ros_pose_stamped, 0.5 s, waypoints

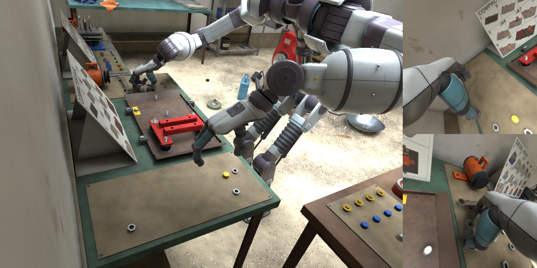R 647 -325 9, 0 0 -100, 79 -62 0, 18, tips 24 31 133, 26 84 135, 8 54 93. L 650 419 175, 0 0 -100, -100 9 0, 97, tips 22 0 153, 33 -117 155, 9 -116 155. Base. Camera 979 856 608, -42 -70 -57, -89 44 12
right_pose: {position: {x: 0.6472, y: -0.3250, z: 0.0086}, orientation: {x: 0.899, y: 0.438, z: 0.001, w: 0.002}}
right_gripper: {position: 0.0176}
right_thumb: {thumb_x: 0.0241, thumb_y: 0.0313, thumb_z: 0.1330}
right_index: {index_x: 0.0255, index_y: 0.0842, index_z: 0.1352}
right_middle: {middle_x: 0.0085, middle_y: 0.0545, middle_z: 0.0929}
left_pose: {position: {x: 0.6497, y: 0.4186, z: 0.1754}, orientation: {x: 0.676, y: -0.737, z: -0.001, w: 0.002}}
left_gripper: {position: 0.0966}
left_thumb: {thumb_x: 0.0218, thumb_y: 0.0004, thumb_z: 0.1532}
left_index: {index_x: 0.0334, index_y: -0.1167, index_z: 0.1546}
left_middle: {middle_x: 0.0089, middle_y: -0.1165, middle_z: 0.1545}
base: {forward: 0.0000, left: 0.0000, turn_left: 0.000}

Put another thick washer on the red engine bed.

right_pose: {position: {x: 0.6471, y: -0.3251, z: 0.0086}, orientation: {x: 0.899, y: 0.438, z: 0.001, w: 0.002}}
right_gripper: {position: 0.0088}
right_thumb: {thumb_x: 0.0241, thumb_y: 0.0377, thumb_z: 0.1331}
right_index: {index_x: 0.0260, index_y: 0.0782, index_z: 0.1354}
right_middle: {middle_x: 0.0085, middle_y: 0.0545, middle_z: 0.0924}
left_thumb: {thumb_x: 0.0219, thumb_y: 0.0007, thumb_z: 0.1531}
left_index: {index_x: 0.0334, index_y: -0.1165, index_z: 0.1546}
left_middle: {middle_x: 0.0087, middle_y: -0.1162, middle_z: 0.1545}
